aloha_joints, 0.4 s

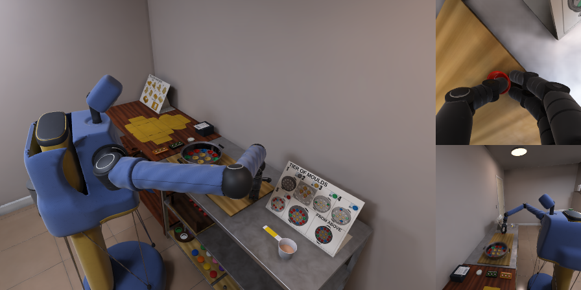R joints 112 49 -123 105 -58 10 -90, 791 -298 35, 13 20 -97, -55 -80 -24, 1, tips 0 -12 177, 15 11 178, -15 11 178. Torso joints 584. Base. Camera 60 -1252 1093, 39 76 -52, 90 -44 2
[1.951, 0.863, -2.139, 1.833, -1.005, 0.172, -1.579, 0.00, 0.000, -0.012, 0.177, 0.015, 0.011, 0.178, -0.015, 0.011, 0.178, 0.584, 0.000, 0.000, 0.000]

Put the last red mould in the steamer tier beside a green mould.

[1.994, 0.868, -2.115, 1.844, -1.050, 0.209, -1.575, 0.00, 0.000, -0.007, 0.174, 0.015, 0.007, 0.177, -0.015, 0.007, 0.177, 0.584, 0.000, 0.000, 0.000]
